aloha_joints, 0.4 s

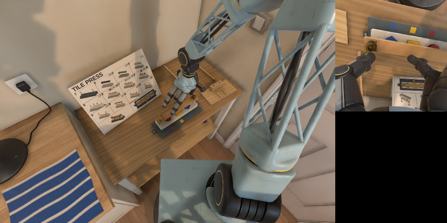R joints 8 25 25 128 -22 31 -100, 539 122 931, 0 -1 -100, -71 71 0, 74, tips 0 -48 175, 30 124 157, 0 49 178, -30 125 157. Torso joints 510. Base. Head 1 59. Camera 8 206 1646, 52 1 -85, 2 -100 0
[0.134, 0.442, 0.444, 2.236, -0.375, 0.538, -1.753, 0.48, 0.000, -0.048, 0.175, 0.030, 0.124, 0.157, 0.000, 0.049, 0.178, -0.030, 0.125, 0.157, 0.510, 0.000, 0.000, 0.000, 0.023, 1.023]

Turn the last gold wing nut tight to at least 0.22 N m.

[0.214, 0.413, 0.449, 2.290, -0.374, 0.507, -1.823, 0.50, 0.000, -0.051, 0.176, 0.030, 0.124, 0.157, 0.000, 0.049, 0.178, -0.030, 0.125, 0.157, 0.510, 0.000, 0.000, 0.000, 0.022, 1.025]
